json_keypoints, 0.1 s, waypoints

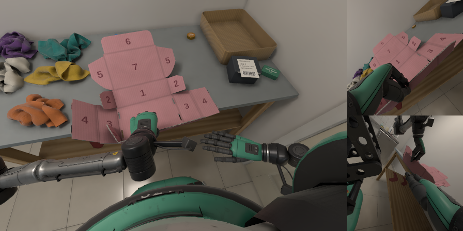R 219 -237 745, 19 36 -91, 43 81 40, 30, tips 55 104 74, 27 144 97, 4 153 102, -18 145 97, -40 123 85. L 326 3 841, 15 -1 -99, -99 7 -15, 0, tips 16 -36 124, 20 -50 126, 5 -48 122, -11 -45 120, -28 -49 109. Base. Camera 121 -15 1285, 49 -12 -86, -20 -98 2
{"right": {"points": [195.8, -279.9, 855.2, 208.0, -257.2, 735.4, 229.4, -217.2, 755.4], "thumb": [55.1, 103.7, 74.3], "index": [26.6, 143.5, 96.8], "middle": [4.3, 153.2, 102.0], "ring": [-17.9, 145.2, 97.3], "little": [-40.0, 123.0, 85.5]}, "left": {"points": [308.3, 4.5, 959.8, 315.9, 3.9, 839.6, 335.6, 2.5, 842.5], "thumb": [15.7, -36.5, 123.7], "index": [20.4, -50.1, 125.5], "middle": [4.6, -48.1, 121.9], "ring": [-11.5, -45.3, 119.8], "little": [-27.9, -49.5, 109.4]}, "base": [0.0, 0.0, 0.000]}

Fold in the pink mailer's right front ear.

{"right": {"points": [215.1, -271.3, 858.4, 225.3, -247.6, 738.6, 243.1, -206.0, 758.6], "thumb": [55.5, 104.3, 74.9], "index": [27.2, 143.4, 96.9], "middle": [4.7, 153.8, 101.5], "ring": [-17.5, 144.9, 97.6]}, "left": {"points": [307.6, 23.3, 959.4, 314.8, 22.0, 839.2, 334.4, 18.9, 842.1], "thumb": [17.1, -59.9, 113.8], "index": [19.2, -31.1, 116.6], "middle": [4.8, -45.5, 121.0], "little": [-27.8, -50.2, 109.4]}, "base": [0.0, 0.2, 0.000]}
